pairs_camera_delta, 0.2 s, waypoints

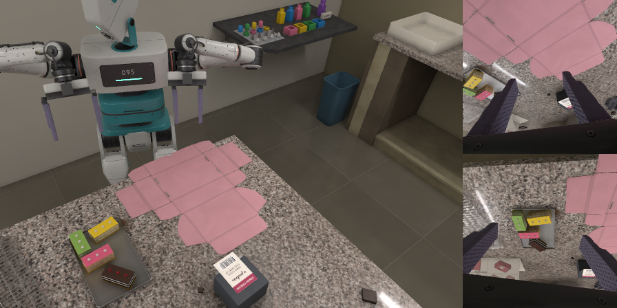R -498 -70 1180, 15 96 22, 92 -22 33, 128. L -150 -119 1266, 2 98 18, 99 -4 14, 70. Base. Camera 1044, 6 -74 -67

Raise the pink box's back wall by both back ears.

R: position x=+0 y=+0 z=+0 rotation rx=-0.1 ry=+0.0 rz=-0.1 | L: position x=+0 y=+0 z=+0 rotation rx=+0.1 ry=+0.0 rz=-0.1 | base forward=+7 left=+0 turn_left=+6.1
